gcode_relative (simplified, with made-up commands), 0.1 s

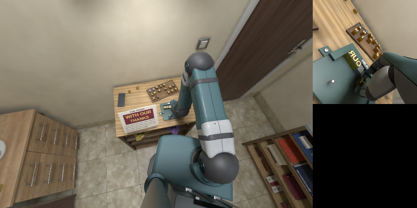R 443 153 34, 8 -14 -99, 83 55 -2, 9, tips 15 30 124, 15 62 125, 7 44 63. Base. Head 14 63. Camera 1 188 950, 44 11 -89, 24 -97 0

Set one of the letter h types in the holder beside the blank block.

G91 G1 X6.7 Y4.3 Z-0.2 A0.0 B0.0 C0.0 S0.0
